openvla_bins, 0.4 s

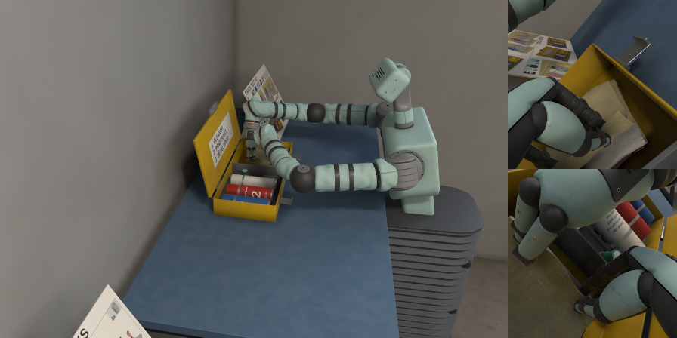R -5 -43 1899, 1 80 60, -18 59 -79, 0, tips 13 32 105, 18 44 105, 2 41 104. L 73 -34 1886, 0 80 60, -18 59 -79, 0, tips 12 -29 105, 18 -42 105, 4 -41 105. Base. Camera 946, 2 -87 -49

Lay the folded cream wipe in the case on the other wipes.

127 135 126 124 127 129 0 128 128 128 128 128 128 128 128 128 127 134 127 124 127 129 0 128 128 128 128 128 128 128 128 128 128 128 128
